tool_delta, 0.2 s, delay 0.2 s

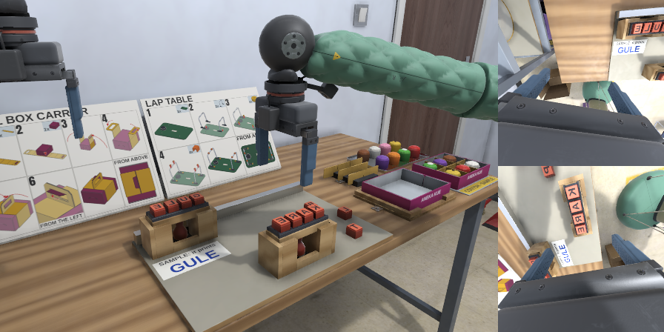R 59 227 595, 0 100 1, 57 1 -82, 110. L -309 131 489, 0 100 0, 95 0 30, 110. Camera 1227, 0 35 94, 100 1 0

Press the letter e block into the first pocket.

done
